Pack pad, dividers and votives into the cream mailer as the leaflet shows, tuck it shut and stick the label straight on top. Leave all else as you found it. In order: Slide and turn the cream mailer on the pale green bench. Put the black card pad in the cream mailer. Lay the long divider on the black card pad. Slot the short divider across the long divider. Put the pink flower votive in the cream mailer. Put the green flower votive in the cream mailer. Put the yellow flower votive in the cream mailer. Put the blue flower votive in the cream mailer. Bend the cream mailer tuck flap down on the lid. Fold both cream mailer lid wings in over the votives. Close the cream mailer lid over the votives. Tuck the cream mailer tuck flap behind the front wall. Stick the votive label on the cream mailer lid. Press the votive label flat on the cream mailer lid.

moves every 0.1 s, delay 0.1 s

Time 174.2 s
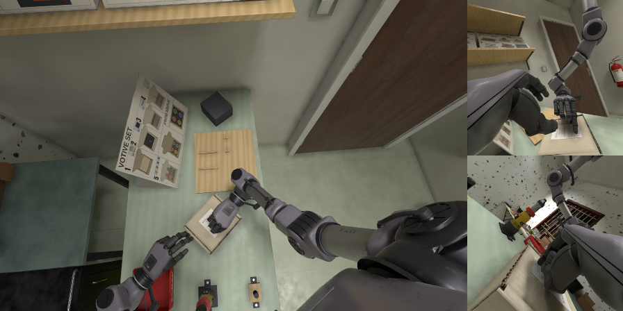C568 R482729263447574459465437431000t521544581i520548625m505543574r489540567l473538560e548651257 L461701249563563545475571434050t515485624i523421625m505420625r489460566l473462559e465650159

R500503499
R499496498
R497490501500502500500i500497499
R483490515500510500500i500498499
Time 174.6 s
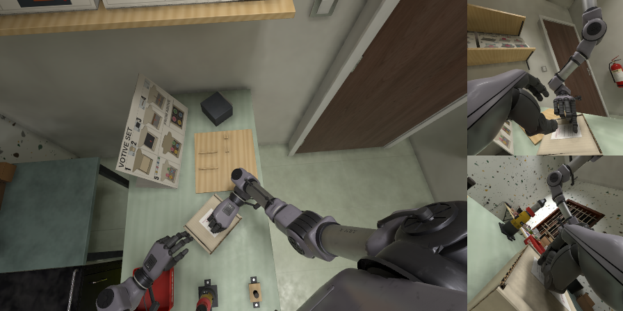C568 R482728263447574459465437431000t521544581i520547624m505543574r489540567l473538560e548651257 L461701249563563545475571434050t515485624i523421625m505420625r489460566l473462559e465650159

R471495527500517500500i500501500
R476502523500513500500
R489507510500506500500i500502501
R498509502
